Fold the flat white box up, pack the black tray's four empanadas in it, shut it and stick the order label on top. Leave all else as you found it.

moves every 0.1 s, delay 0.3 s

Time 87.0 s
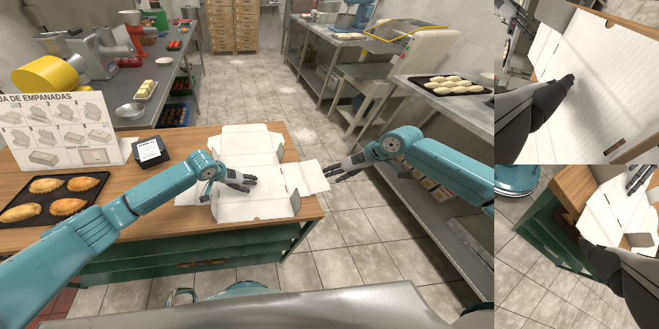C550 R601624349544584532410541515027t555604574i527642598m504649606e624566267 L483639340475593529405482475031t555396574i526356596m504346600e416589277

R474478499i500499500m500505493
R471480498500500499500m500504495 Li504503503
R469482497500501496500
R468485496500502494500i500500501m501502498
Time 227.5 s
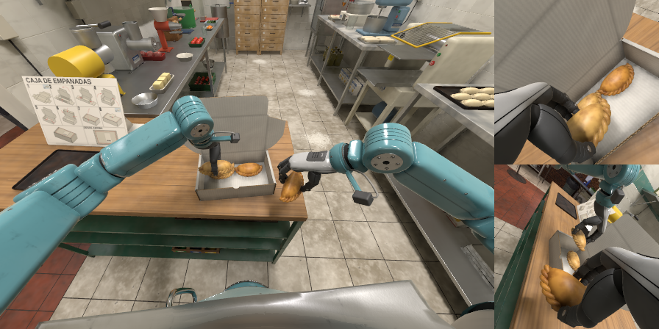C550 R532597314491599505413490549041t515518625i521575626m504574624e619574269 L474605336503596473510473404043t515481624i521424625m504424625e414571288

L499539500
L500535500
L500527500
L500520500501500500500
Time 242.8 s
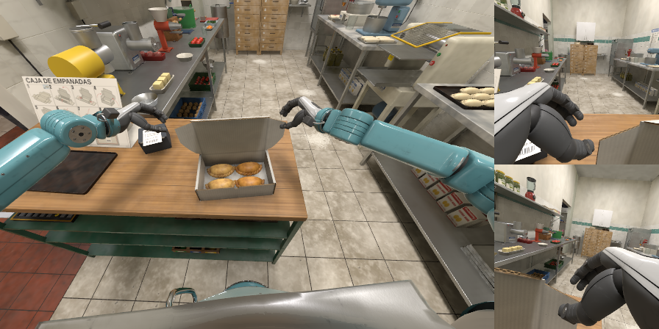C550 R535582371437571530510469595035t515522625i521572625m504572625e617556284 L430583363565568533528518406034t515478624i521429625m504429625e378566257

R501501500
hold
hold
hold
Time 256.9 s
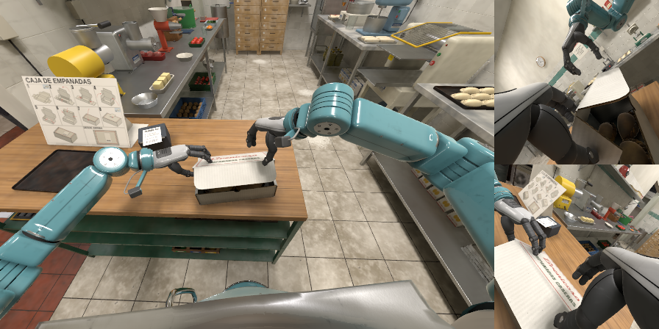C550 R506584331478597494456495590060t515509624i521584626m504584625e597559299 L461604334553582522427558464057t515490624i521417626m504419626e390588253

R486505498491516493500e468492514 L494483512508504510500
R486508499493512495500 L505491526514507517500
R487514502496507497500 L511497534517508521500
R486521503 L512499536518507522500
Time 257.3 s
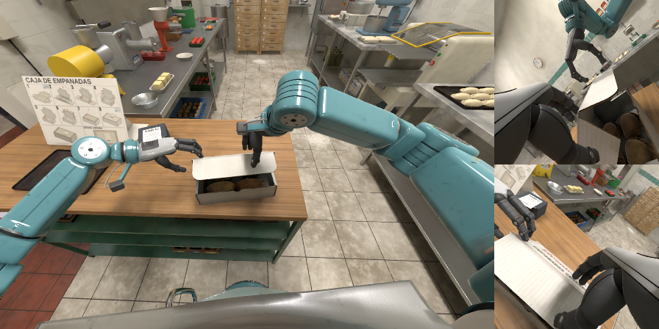C550 R501585330486598484481513597060t515509624i521584626m504584625e583557306 L455595336548584525422554469060t515491624i521415626m504416626e387583255

R486524504m500505502 L511501535518507522500
R488521503m500502501 L512504533517507520500
R493513501 L513513531511505514500
R497506500 L513524530505502507500
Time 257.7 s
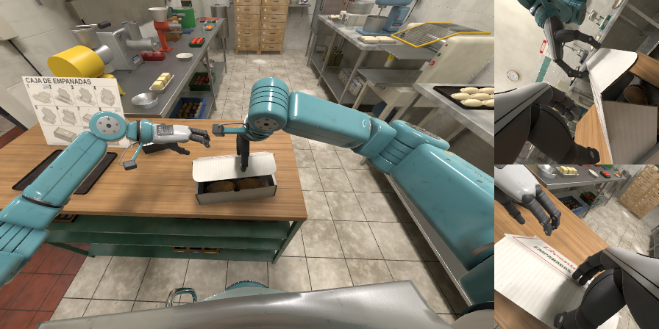C550 R495592331488598482488517598060t515509624i521584626m504585625e575559307 L459595351524587542406531490060t515491624i521415626m504416626e394578270

L513533529501501503500
Rm500499500 L513538526499500501500
L510538519497500499500
R501501499501500501500 L506535511496499499500
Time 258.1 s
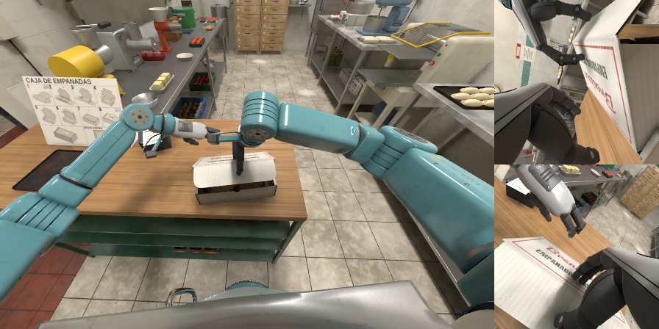C550 R493596331488598482487516598061t515509624i521584626m504586625e573561307 L464604364515586550402518498060t515491624i521415626m504416626e405578279

R501505498507500501500m500498500 L503531505496499500500
R501509497515500502500 L502527500497500500500
R500511499519500502500 L502518494
R499512503518500503500 L501509491
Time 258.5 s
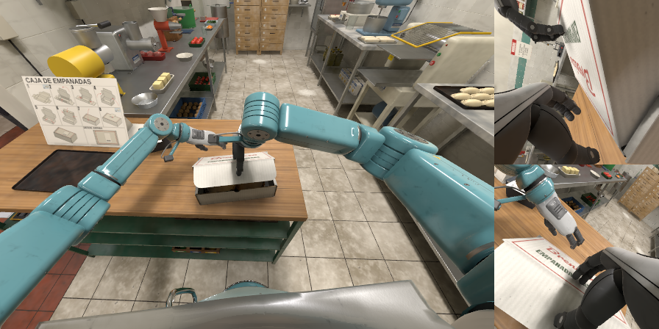C550 R493596331487598486487512598060t515509624i521584626m504585625e574562307 L467619370515588545402519496060t515491624i521415626m504416626e415580283

R499512509513499502500 L500503494
R499513512508499501500
R499514510507500501500 L500501499499500500500i500501500
R500517505508501502500t500503501m500501500e503508496
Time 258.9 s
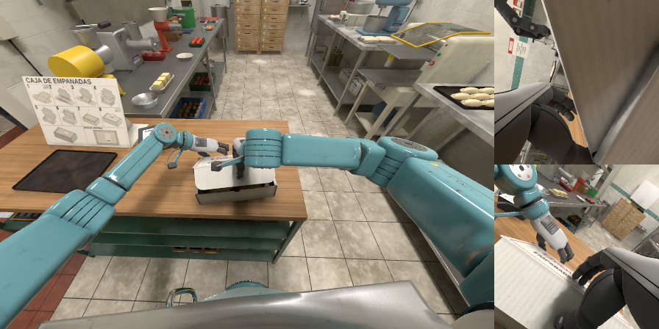C550 R493601333484598510487488598061t515508624i521584626m504584625e577566305 L467624368515588544402519496060t515491624i521415626m504416626e415583281

R501518499512501502500t500505501
R502518494516500502500
R502518491517500503500t500508500 Li502501499
R502516491516500503500t500508500
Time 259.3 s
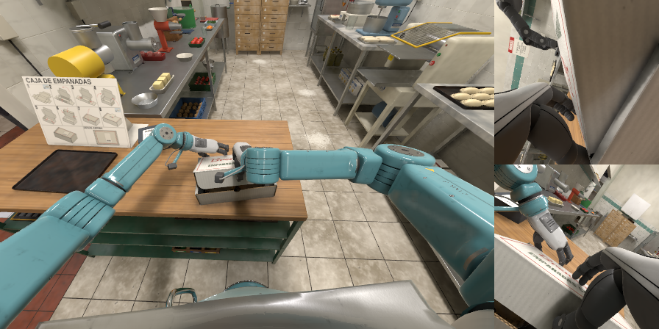C550 R492607335482596521487476596065t515504624i521584626m504584625e578570303 L467624367515589544402519496061t515491624i520415626m504416626e415583281

R501510495510500502500t500508500
Rm500498500
Rt500506500
R500501501501500500500
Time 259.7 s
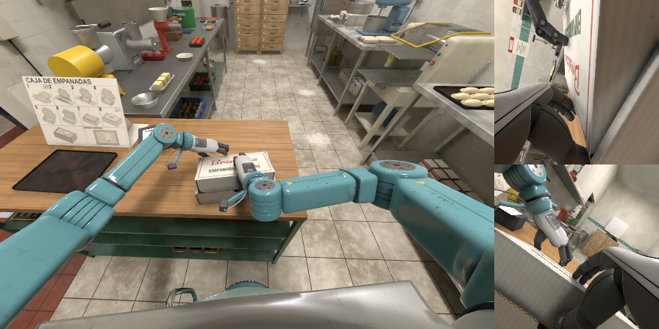C550 R493612332478589540488457590061t515509624i521584626m504586625e579577299 L467624367515589544402519495060t515491624i521416625m504416626e415583281

Rt500506500m500497500 Li501500501
hold
R500500502499500499500m500496500
R500499503493501496500m500496499 Li502500500
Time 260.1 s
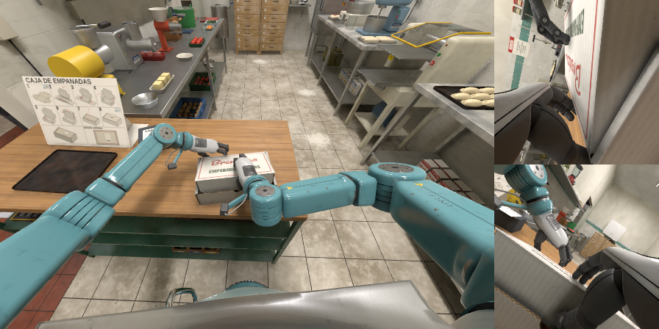C550 R493613332478589541488456589061t515510624i521584626m504586626e579577299 L467624367515589544402519495060t515491624i521416625m504416626e415583281

R499497503486502492500t500505500m500495499
R499497503481503489500e483483513
R498497503478503487500
R499501501476502489500m499494500 Li501501500
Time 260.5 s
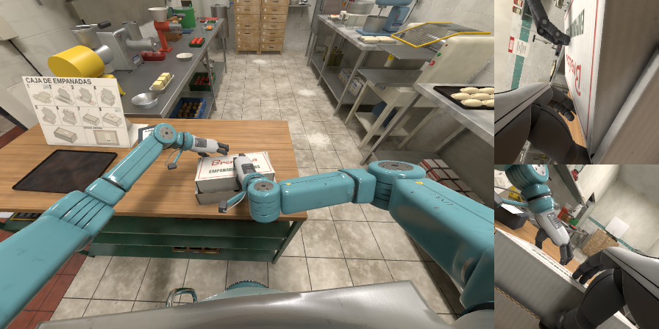C550 R493612332484593532487466593061t515509625i521584626m504586625e577575301 L467624368515589544402519495060t515491624i521415625m504416626e415583281

R500506498476501492500
R501509497482501496500
R501510497488500498500t500502500m500494501
R501512497491500499500t500500499
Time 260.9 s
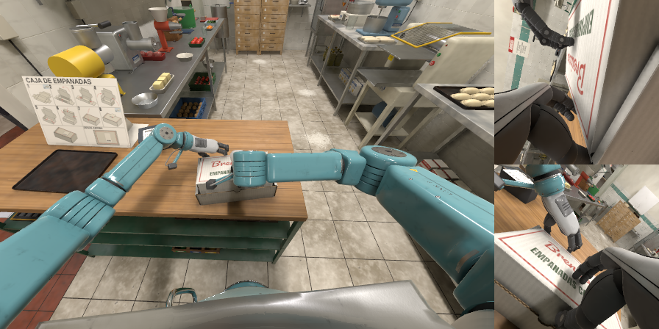C550 R493612331500600502486498599058t515512625i521584626m504586625e570570305 L468624367515589544402519495060t515491624i522415625m504416626e415583281

R501511497493500499500t500497500
R501507498t500496500m500498500
Rm500502500 Li500501501
Rt500498500m500504500
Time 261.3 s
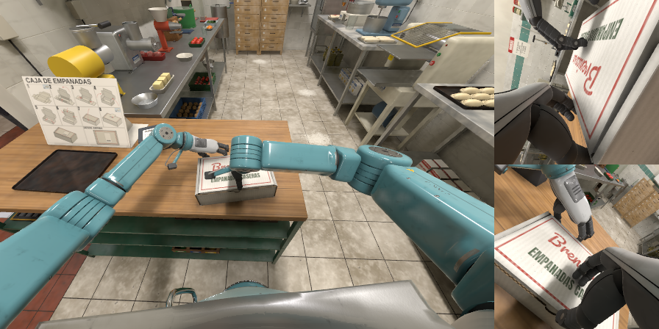C550 R493616330502599488487512598055t515513624i521586625m504580626e569571304 L467624367515589544402519496060t515491624i522416625m504416626e415583281

R500500500500500500500i499497500 L500500500500500500500
Rt500499500
Li500501500
Rm500501500
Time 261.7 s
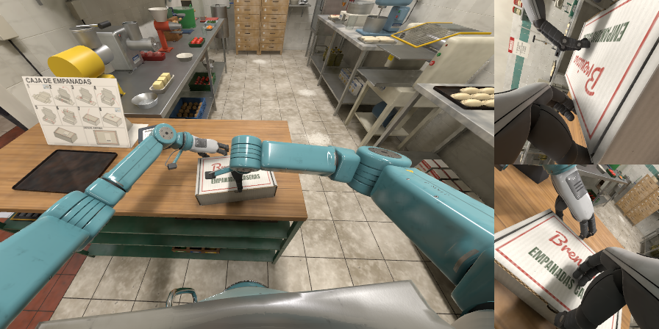C550 R493616330502599488487512598059t515510624i521586625m504583626e569571304 L467624367515589543402519496060t515491624i521416626m504416626e415583281

Ri501501500 Li500501499
Rm500502500
R501502501499500500500
R502503501498500500500m500502499 Li501500500
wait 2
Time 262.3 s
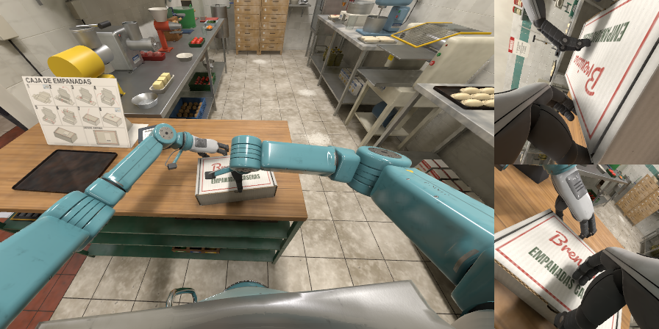C550 R493616330502599487487513598059t515510624i521584625m504584625e569571304 L467624367515589544402519496060t515491624i521417625m504416626e415583281

Ri499501500m500500501
Rm500499501
R501500500 L500497501i500499500
R501494500i499501500m500499500 L500487504
R500486500 L497475505
R500477500 L491466501
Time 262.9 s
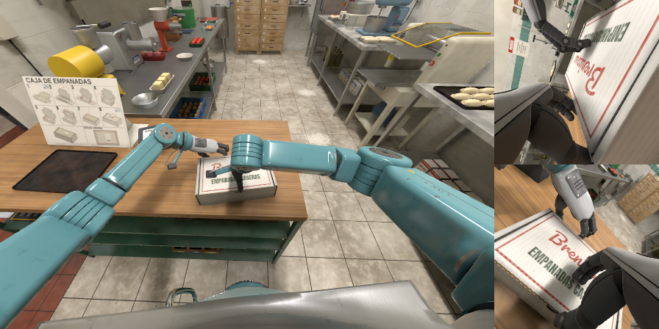C550 R493616330501599486487514598060t515509624i521584625m504585625e569571304 L467624367515589544402519495060t515491624i521416625m504416626e415582281

R501472500i501500500 L484461494
R503472499 L478456487
R507476497501498500500 L475455481499500500500
R515481494502491501500 L473462473497499502500
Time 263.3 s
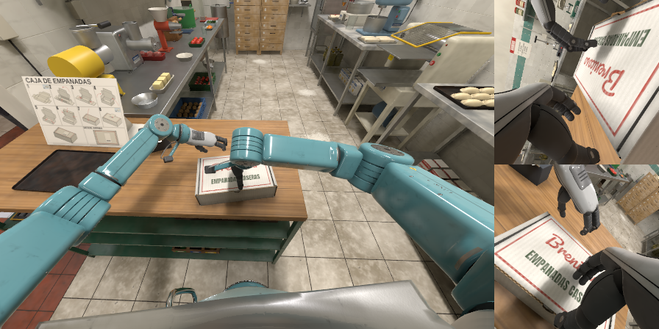C550 R493610330502599486487514598060t515509624i520585625m504584625e569567306 L465613368515589544402519496060t515491624i521415625m504416626e410578282

R523487491503483502500 L473471464495498504500
R531493488505478503500e551494488 L472481453493498506500
R535497486505476504500 L472489446491498508500
R536498485505476504500 L474493444490497508500e465486469
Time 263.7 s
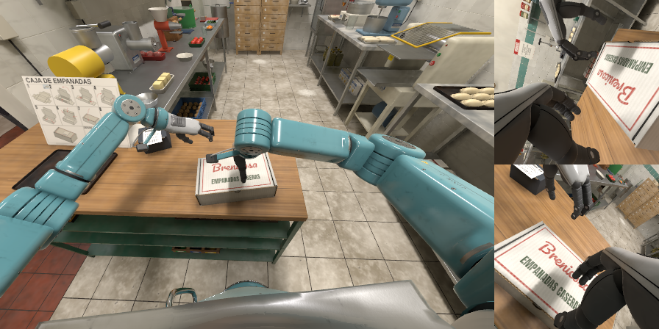C550 R498600328502599488478512597060t515509624i521584625m504584625e577564305 L454596358513590542402517494060t515491624i521415625m504416626e396574276

R537498485505476504500 L481496445489494506500
R537498485505475504500 L493502449488487501500
R537499485505476503500 L506507453488479496500
R535499487505478503500 L518512457487472491500
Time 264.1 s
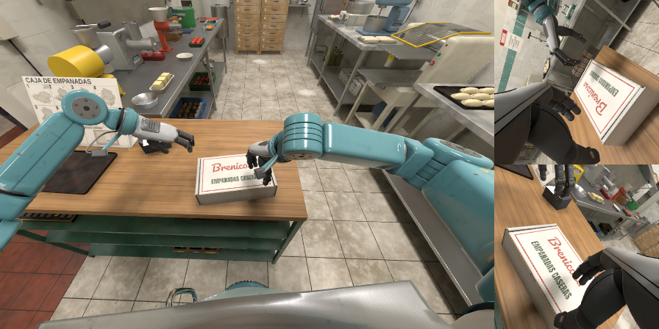C550 R512598323499600497446502584060t515509624i521584625m504584625e602562295 L443591336501595531401505488060t515491624i521415625m504416626e382568262

R531498488504480503500 L525514461488470489500
R523498491503484503500 L524513469490474490500
R516499495503489502500 L518509478492481492500
L509505489496490495500
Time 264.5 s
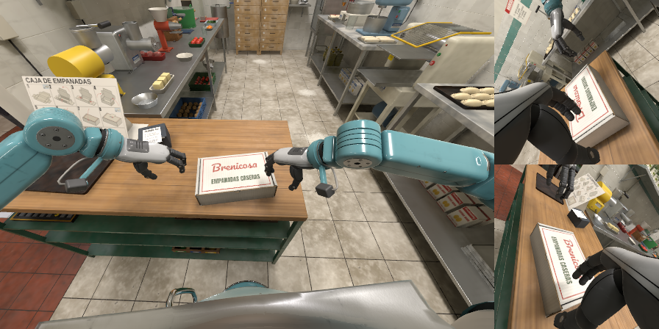C550 R527598317494600503421493561060t515509624i521584625m504584625e621555278 L447594316501599515411508456060t515491624i521415625m504416626e375569250

R502500500
hold
hold
hold
